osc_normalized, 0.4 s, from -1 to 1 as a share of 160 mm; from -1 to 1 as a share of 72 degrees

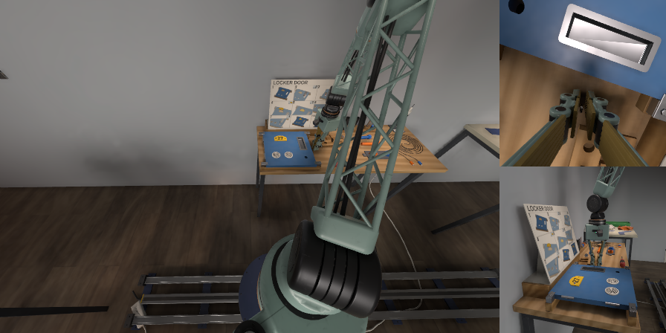R 541 -576 24, 0 0 -100, 96 -27 0, 10. Base. Camera 48 174 774, 56 -30 -77, -47 -88 0

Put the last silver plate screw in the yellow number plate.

[0.000, 0.000, 0.000, 0.001, 0.001, 0.000, 1.00, 0.000, 0.000, 0.000]
